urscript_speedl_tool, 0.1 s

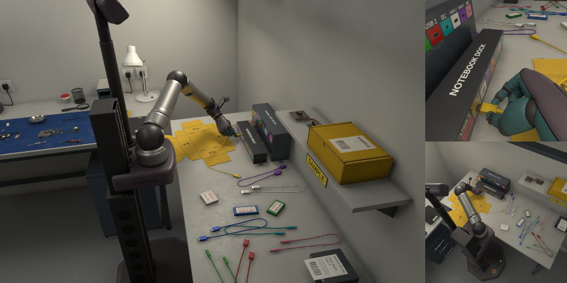R 97 931 1568, 60 79 6, 11 -1 -99, 2, tips 15 35 124, 15 60 126, 7 45 63, -10 43 56, -22 41 51. Base. Camera 1819, -2 53 85, 100 4 0

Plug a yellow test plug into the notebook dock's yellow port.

speedl(in_tool([-0.007, -0.002, 0.011, 0.02, 0.20, 0.08]), a=5)
rq_move(255)
set_thumb([0.000, 0.000, 0.000])
set_index([0.000, 0.000, 0.000])
set_middle([0.000, 0.000, 0.000])
set_ring([0.000, 0.000, 0.000])
set_little([0.000, 0.000, 0.000])
set_base([0.000, 0.000, 0.00])
